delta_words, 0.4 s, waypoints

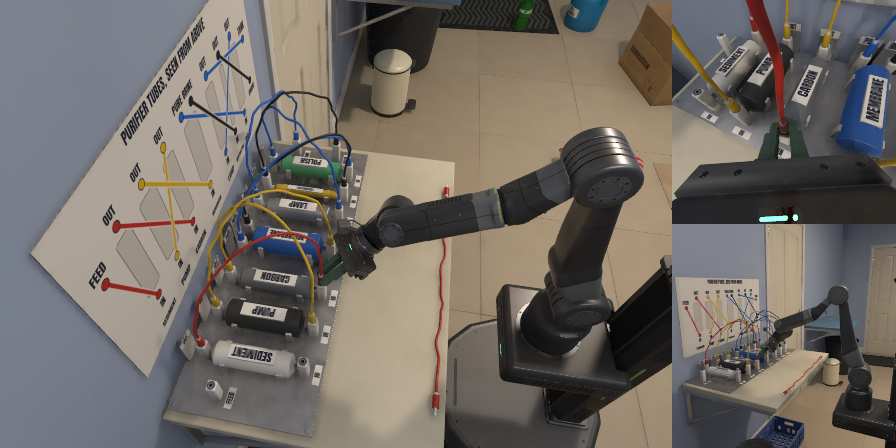R -29 906 547, -68 69 -22, -31 0 95, 14. Base. Camera 999, 0 79 61, 100 0 0

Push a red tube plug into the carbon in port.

R left 1 down 16 tipright 1 close 13
